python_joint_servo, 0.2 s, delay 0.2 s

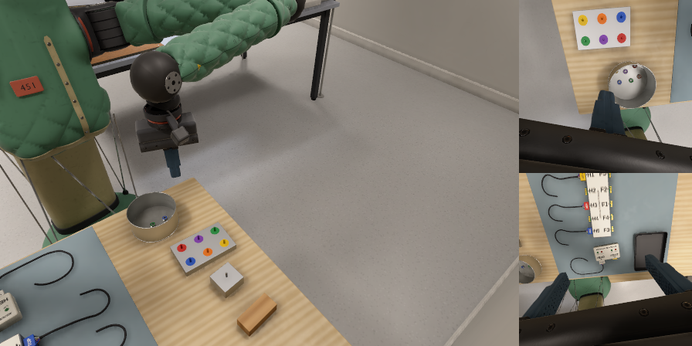R joints 127 61 -107 109 -69 99 -133, 684 -363 1106, 0 0 -100, 0 -100 0, 110. L joints 105 39 -95 118 99 -86 52, 656 61 961, 6 -3 -100, -46 -89 0, 0. Torso joints 514. Camera 1161 -207 1461, -51 53 -68, 71 70 2
right.servo_j([2.212, 1.060, -1.871, 1.899, -1.202, 1.721, -2.319])
right.gripper.move(0.110)
left.servo_j([1.837, 0.677, -1.654, 2.064, 1.729, -1.498, 0.905])
left.gripper.move(0.000)
torso.move(0.514)

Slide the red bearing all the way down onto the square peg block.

right.servo_j([2.214, 1.058, -1.870, 1.900, -1.201, 1.722, -2.317])
left.servo_j([1.786, 0.559, -1.676, 2.049, 1.656, -1.440, 0.909])
